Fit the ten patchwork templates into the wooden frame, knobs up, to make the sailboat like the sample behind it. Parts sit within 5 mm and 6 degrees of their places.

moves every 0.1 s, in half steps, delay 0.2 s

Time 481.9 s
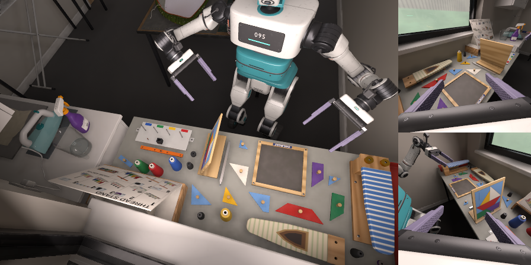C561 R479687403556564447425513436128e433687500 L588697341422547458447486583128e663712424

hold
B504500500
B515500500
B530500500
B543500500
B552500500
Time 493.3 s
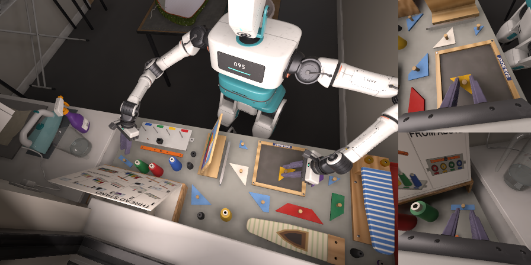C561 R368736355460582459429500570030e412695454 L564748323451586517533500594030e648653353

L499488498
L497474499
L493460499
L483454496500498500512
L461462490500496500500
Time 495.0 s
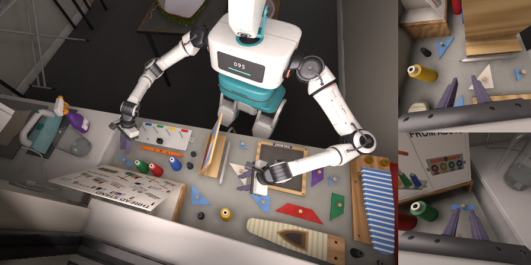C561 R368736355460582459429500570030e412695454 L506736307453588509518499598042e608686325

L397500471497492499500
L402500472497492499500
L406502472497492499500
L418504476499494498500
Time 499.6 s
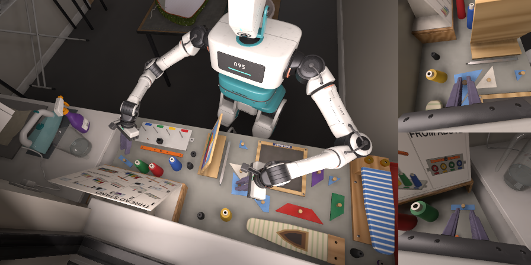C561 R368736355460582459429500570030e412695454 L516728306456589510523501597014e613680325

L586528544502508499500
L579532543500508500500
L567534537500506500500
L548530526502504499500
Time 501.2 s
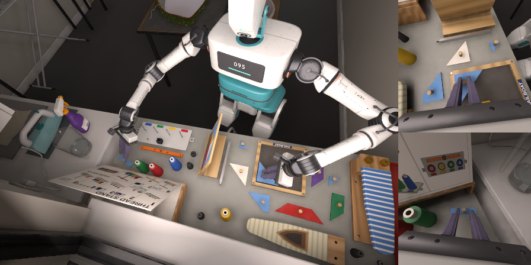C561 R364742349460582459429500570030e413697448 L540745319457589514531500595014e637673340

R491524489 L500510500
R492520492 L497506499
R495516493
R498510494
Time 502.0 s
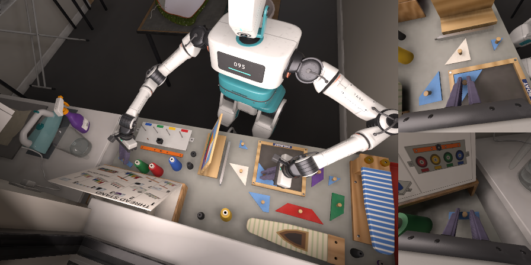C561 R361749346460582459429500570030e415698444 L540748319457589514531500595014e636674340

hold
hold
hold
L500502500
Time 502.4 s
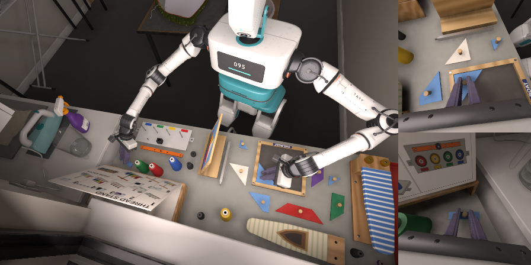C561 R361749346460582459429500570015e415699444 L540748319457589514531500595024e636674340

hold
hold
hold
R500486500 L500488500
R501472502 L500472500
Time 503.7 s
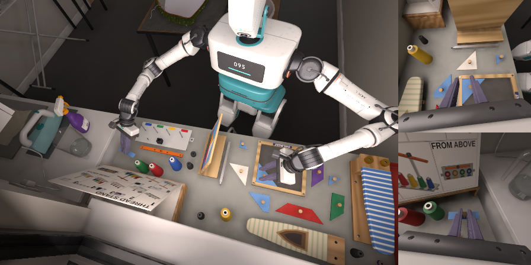C561 R378726355466581453418499557014e410692458 L533724313452588502505500600042e635671338

R583446517501476497500 L463430468500466504500
R581444507502476499500 L463430468500466504500e459500469
R576444496500476500500 L462430466500466504500e456494467
R573444489499476498500 L460430467499466503500
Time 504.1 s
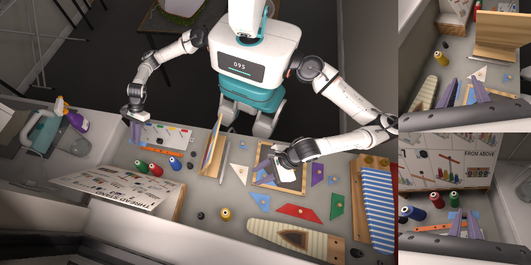C561 R396714359475582448409499542014e408688463 L524708306450586490479500598042e627672332

R571444479501476497500 L461430469497466503500
R568444470502476499500 L463430468498464505500
R565446460500478500500 L463432468498464505500
R560444451499478498500 L463432468497466503500
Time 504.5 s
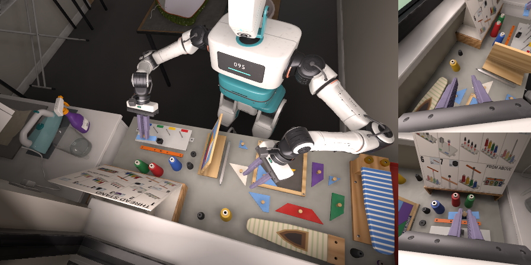C561 R410703356484582445404499527014e407686454 L517694299452585477458500591042e614670323

R559444443499476498500 L463430468497466503500
R555444436500476500500 L463432468497466503500
R552446426498478501500 L469442472496468502500
R547446420498478501500 L476452478496470502500
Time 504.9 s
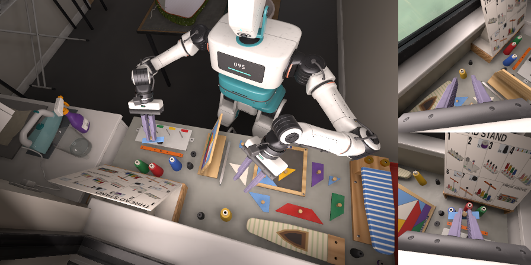C561 R424690344495582443400500509014e409681436 L508679292458583464435500576042e598663318

R539452423498478501500 L483466485497478503500
R532460432497480499500 L490480491499486503500
R522472450497486499500 L496490495
R511484469498492501500
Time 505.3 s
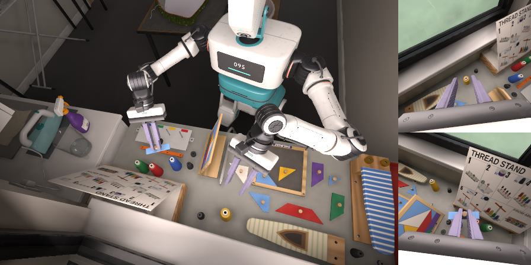C561 R434678326506582443400500490014e414672418 L503669288465582455421500561042e588657316

R503492486
R500498496
hold
hold
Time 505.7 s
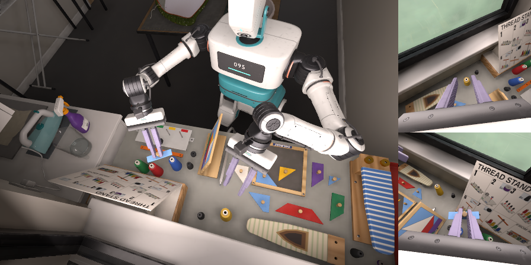C561 R436676322507582443401500487014e416670415 L503669288465582455421500561042e588657316

B499500498
B499500493
B499500485
B498500477
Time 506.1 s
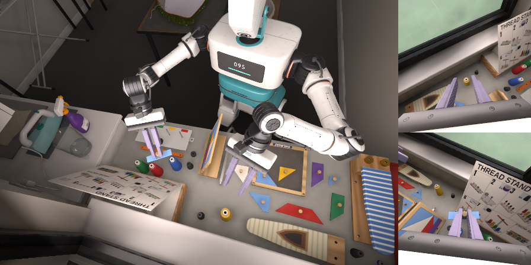C561 R435676323507582443401500488014e416670416 L502669288465582455421500561042e587657316

R498500501 L498500501 B497500470
R499500503 B496500463
R499500503 L498500501 B496500456
B495500449
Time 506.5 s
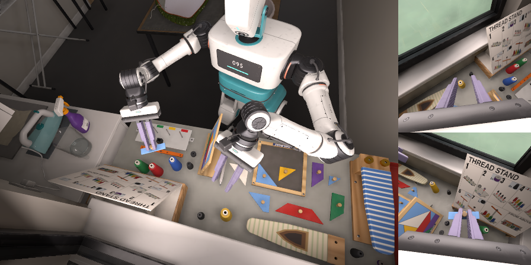C561 R424676336500582442400499498014e415670428 L487669294460582459428500570042e577657313

L498500501 B495500443
B494501438
B494501433
R500500500 L500500500 B494500429
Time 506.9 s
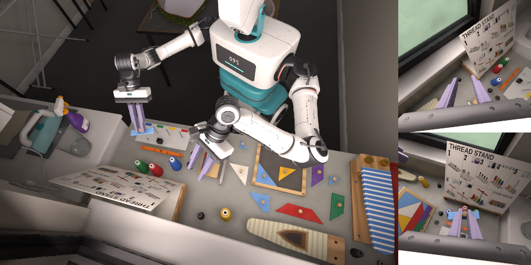C561 R411676356492582443401500514014e417670452 L467669305454582466440500580042e556657310

R498500501 L498500501 B493500425
B493501423
B493501421
B493501419
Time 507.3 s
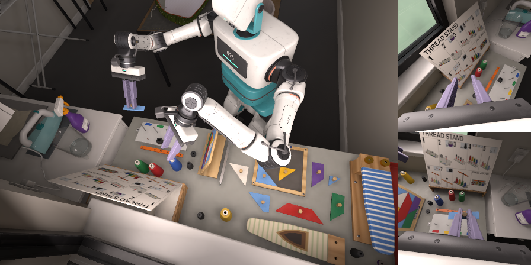C561 R398676390479582446407500536014e426670481 L440669328448582477460500591042e528657312

B492500418
R501500503 B492500419
B493500420
B493501421
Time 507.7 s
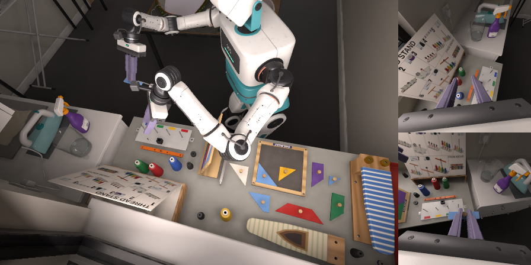C561 R393676434465582454421500561014e443670511 L416669362443582493487500599042e499657321

B493501424
B493501427
B494500431
B494500435
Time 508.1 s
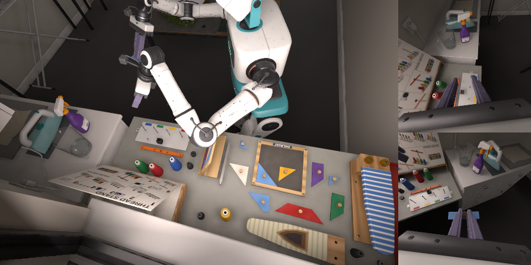C561 R398676470455582464437500578014e465670533 L404669395443582506510500599042e475657335

R498500498 B495500440
B495501446
B496500453
L500500498 B496500459
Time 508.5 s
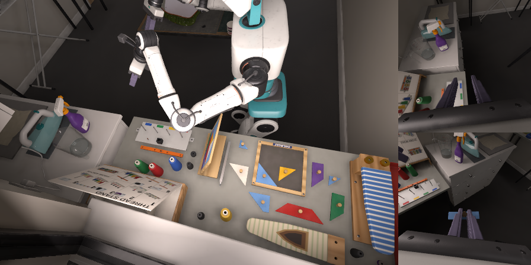C561 R407676494450582471450500587014e486670547 L400669419445582515526500597042e459657351

R500500500 B497500466
L500500498 B498500473
B498500481
R498500498 L500500498 B499500488
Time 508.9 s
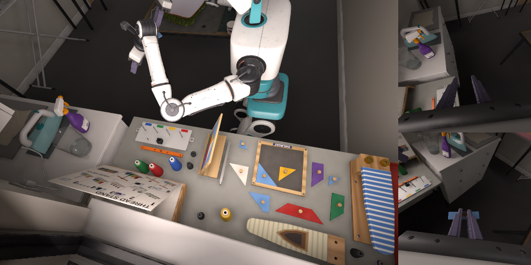C561 R414676509447582477460500592014e499670553 L400669435447582521536500593042e451657361

R499500496 B499500495
L500500498 B494500500
B483500501
B472500500
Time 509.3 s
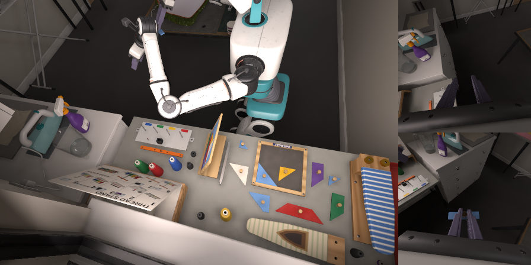C561 R417677510447582478462500592014e502670554 L401669437447582522538500592042e450657363

B462500500
B453500500
B446500500
B441500500
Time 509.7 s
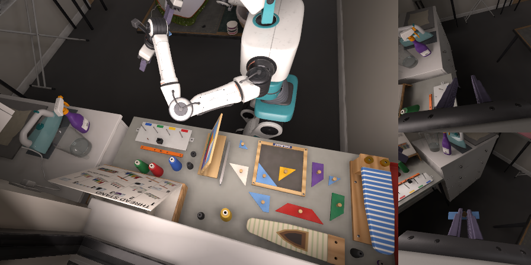C561 R432676506447582478462500592014e517670549 L416669432447582522538500592042e466657358

B437500500
B435500499
B435500499
B438500500
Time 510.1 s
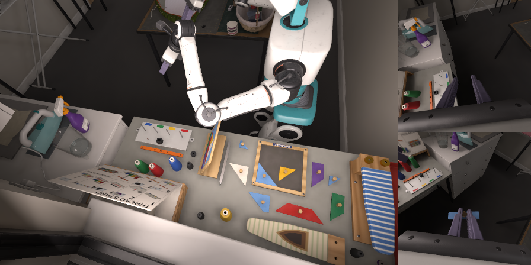C561 R462676497447582478462500592014e544670541 L446669423447582522538500592042e492657350

B442500500
B448500500
B455500500
B463500500
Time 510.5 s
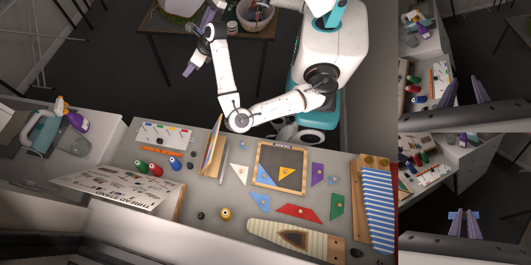C561 R486676489446582478462499592014e569670533 L470669416447582522538500592042e517657342

B473500500
B484500500
hold
B500500505
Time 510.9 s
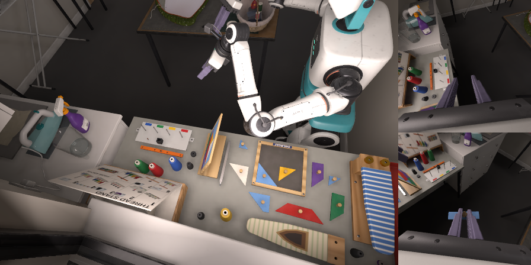C561 R496676486446582479462499592014e581670529 L480669413447582522538500592042e529657338

B501500513
B500500522
L502498498 B499500530
R498498498 B499500538
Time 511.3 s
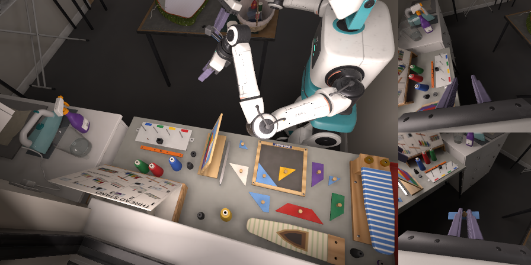C561 R492676480448582476457500590014e576670527 L480669405446582519534500594042e532657334

R498500498 L500500498 B500500545
B500500552
R500500498 L500500498500498500500 B500500559
B500500564
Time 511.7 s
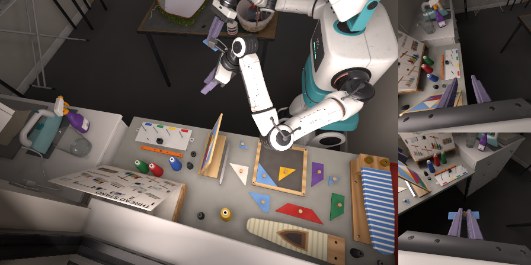C561 R484676458452582468445500583014e562670519 L484669383444582511520500598042e544657321

B500500569
B500500573
R500500498500498500500 L500500498 B500500576
B500500578
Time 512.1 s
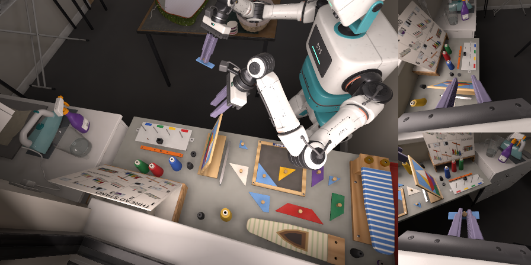C561 R479676429459582460430500571014e542670501 L493669355443582500500500600042e566657305

B500500580
B500500581
B500500580
B500500578
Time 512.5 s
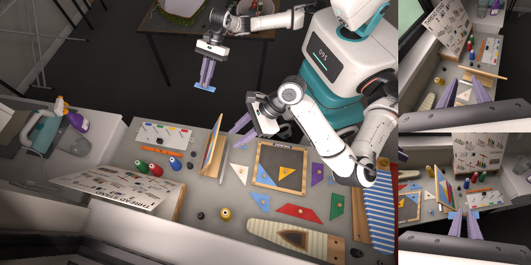C561 R481676391471582451414500551014e524670477 L512669323444582486476500597042e596657292

B500500576
B500500573
B500501569
B500501565
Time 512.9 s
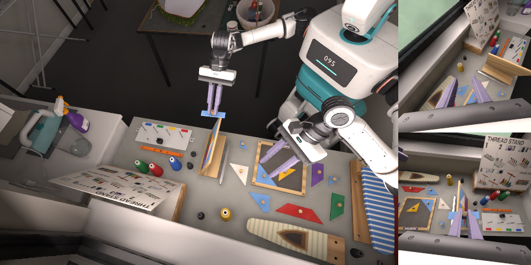C561 R493676353484582445404500527014e513670449 L541669295450582472451500587042e626657287

B500500559
B500499552
R498500504 B500500545
L498500501 B500500538
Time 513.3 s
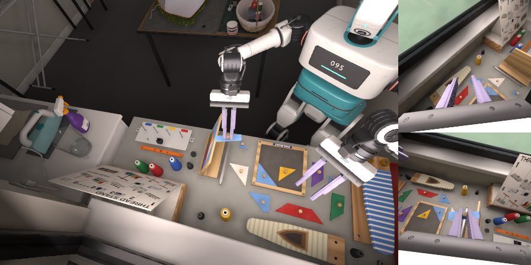C561 R505676331493582443401500512014e510670427 L562669282455582465438500578042e651657288

L498500501 B500500531
R498500501 B500500522
B500500513
R497498502 L498500501 B500500505
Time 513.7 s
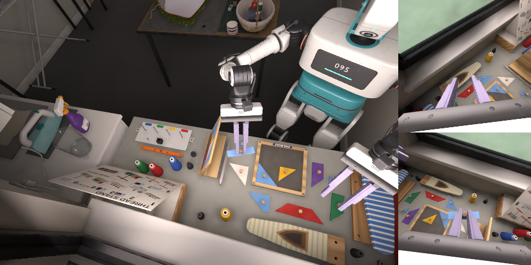C561 R514676320499582443400500502014e509670415 L575669276459582460431500572042e663657291

R498500501500502500500
Re505506492
hold
hold
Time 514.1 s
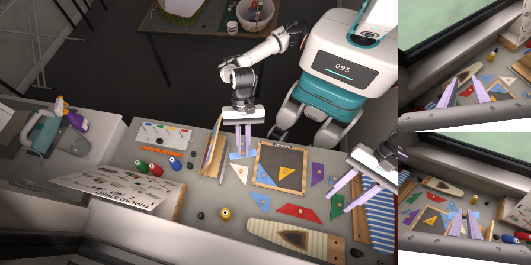C561 R514676319499582443400500502014e509671414 L576669275459582460430500571042e664657291

hold
L500500500500502500500
hold
hold
hold
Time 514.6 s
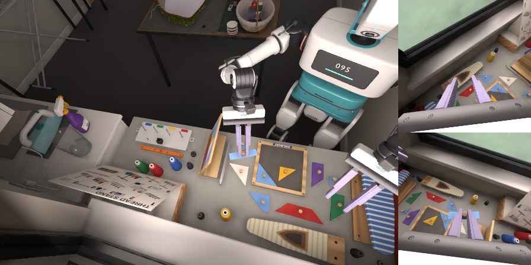C561 R515676319499582443400500502014e510671413 L576669275459582460430500572042e664657291

R507506500500494500500 L504508502500496500488
R518516499500488500500 L512520504502490499500e512494500
R535530495500480500500 L521540508503482498500e521494499
R550542493500470500500 L531556512503474498500e525500499
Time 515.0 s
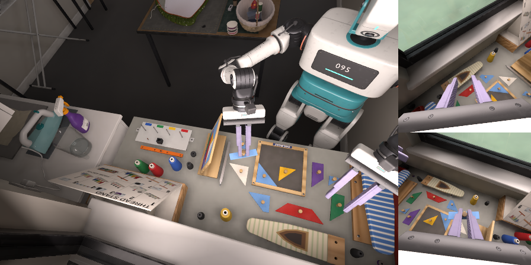C561 R516678319501582443400499497014e510672414 L577671276461582459428500569042e665657291

R565558491500464500500 L540574516502468496500e525506499
R575568492499464498500e506524499 L546586519504466495500e523520500
R579570492499464498500e517544497 L549592519505468497500e521532499
R579570492500462500500 L551594518505468497500e526526501
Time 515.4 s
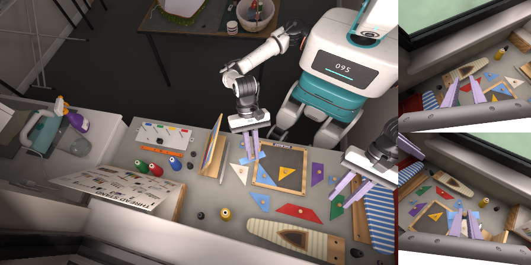C561 R530690317515582445404500473014e511679414 L585686279472584453414500551030e671659291

R581574491500462500500 L549594519506466499500e520516502
R579572492500462500500 L550592521506466499500
R580572493500462500500 L550592521506466499500
R579570492500462500500 L549592519506466499500
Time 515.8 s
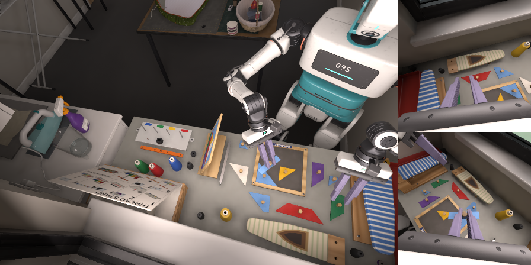C561 R546704315529582450414499449014e516689411 L595705283484586451405500531030e676664291

R579570492500464500500 L549590519506468499500
R577570493502464499500 L547586520504468500500
R576570494500462500500 L541578517504470500500
R573568493499464498500 L532564514504472500500
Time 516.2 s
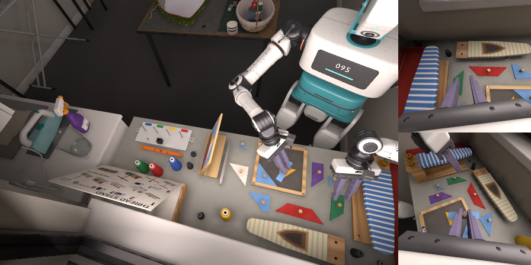C561 R565722313543582463435500424014e523695407 L607727288498588452400499503030e678674293

R562560495499468498500 L520544509503480498500
R547552497500472500500 L510526505502490499500
R528538497500480500500 L504512502
R515522498500488500500
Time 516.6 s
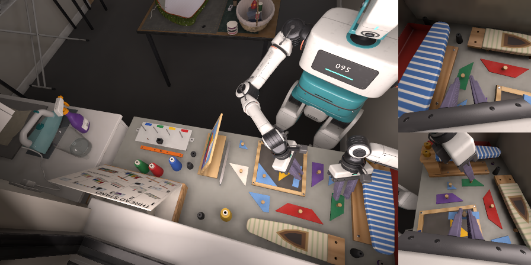C561 R579735312552582475456500410014e530699401 L612738290506589455401500488030e679679294

R504508500 L500500500
R500502500
hold
hold
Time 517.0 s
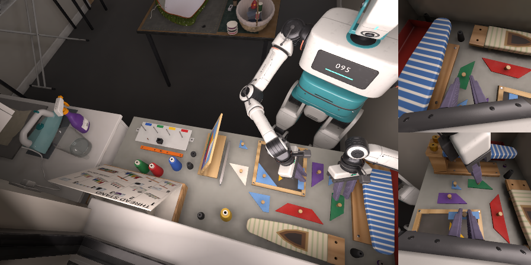C561 R581739312553582478461500408014e532699399 L613738290506589455401500488030e679679294

R498506501 L501504495
R498514501500502500500 L502510487
R499524498 L504516484
R499528498500502500500 L505518481e512494500
R500526500 L505520481
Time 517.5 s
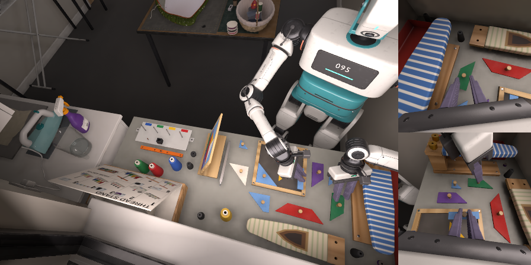C561 R581741312553582477460500408014e532700400 L613740288506589455401500488030e680679294

R498522501 L503522482
R500516500 L503524486
R500510500 L503522489
R502506499 L502518492
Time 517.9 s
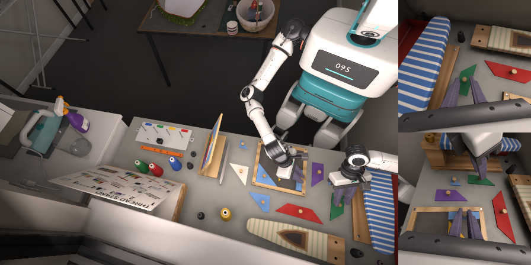C561 R581746312553582477460500409014e533702401 L614745284506589455401500488030e682679294

L500516493
R502502499 L500512496
L502506499
L500502500
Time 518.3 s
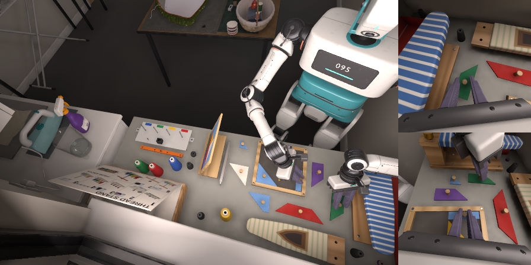C561 R581747312553582477460500409014e533702401 L614749282506589455401500488030e683681295

hold
R500500500500500500516 L500500500500500500477
L500500500
hold
hold
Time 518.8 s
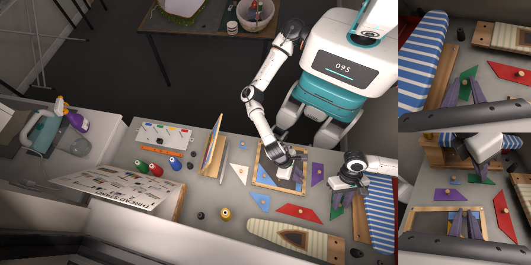C561 R581747312553582477460500409014e533702401 L614749282506589455401500488030e683681295

hold
hold
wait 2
R500488500e503502498 L500488500
R500474500 L498474501
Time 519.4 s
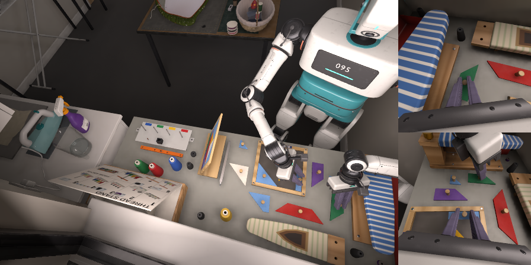C561 R581747312553582477460500409030e533702401 L614749282506589455401500488014e683681295

R497462502500504500500 L497458507500504500500
R489456502500510500512 L492450514500510500500
R478462506500520500500 L481456530500518500500
R466474509500528500500 L471470545500528500500
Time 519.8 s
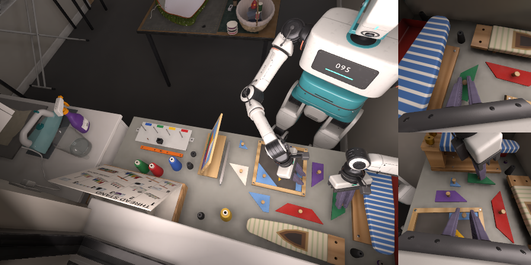C561 R580740312552582475456500410030e532701401 L613741284504589455400500491014e683678294

R453488515500534500500 L460484562500536500500
R445496517500536500500 L456496574500538500500
R441500519500536500500 L453500580500538500500e452508499
R440500517500536500500 L451500581502538499500e443504499
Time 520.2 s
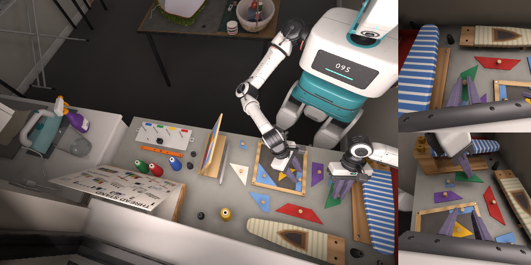C561 R570736315544582463435500424042e526702410 L605737297492589455401500516014e678678293

R440502517500536500500 L449500582502538499500
R440500517500538500500 L449500582500538500500
R441500519500538500500 L451500581501538502500
R440502520500536500500 L451502581501540502500
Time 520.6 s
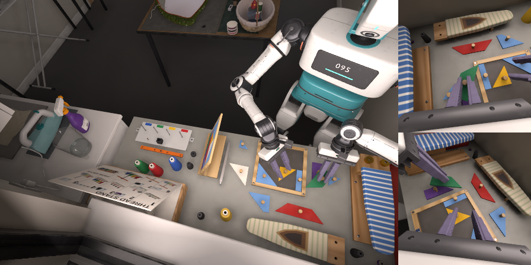C561 R559736318533582453419500442042e521705421 L596736313482589458409500541014e664680294

R440502520500536500500 L451500581500540500500
R439500518500538500500e497510534 L453500580502538499500
R439500518500538500500 L457500573502538499500
R441502519502536499500 L465500561501538502500e466492509
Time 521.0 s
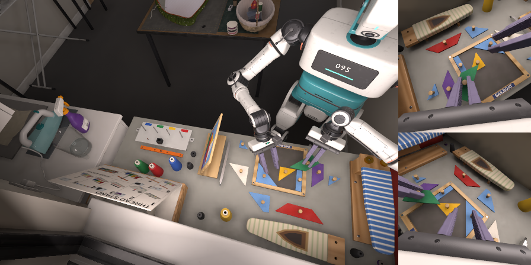C561 R544736323516582445404500471042e519706430 L583737333469589467427500569014e651683297

R440500520500536500500 L473500544501538502500
R440500520500538500500 L483500529500538500500
R441500519501538502500 L492500514500538500500
R443502518501536502500 L499500505502538499500
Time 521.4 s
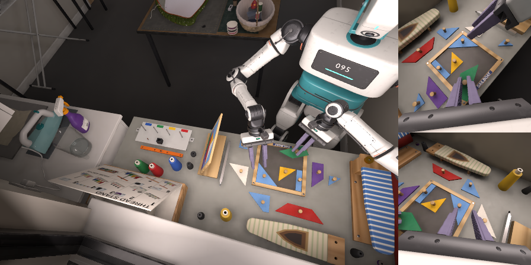C561 R530736328501582442400500500042e518707436 L577737344461589477450500587014e647681297

R451504516500534500500 L500504500503536501500
R462506514500530500500 L498508501501530502500
R476508510500520500500 L500510500500520500500
R487508506500512500500 L500510500500510500500
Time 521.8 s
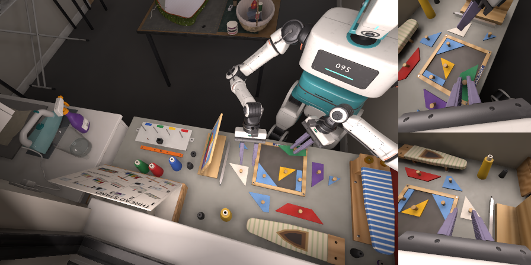C561 R519737331486582444403500525042e519708439 L577738344456589489475500597014e655678295

L500506500500504500500
hold
hold
R498504492 L500506500
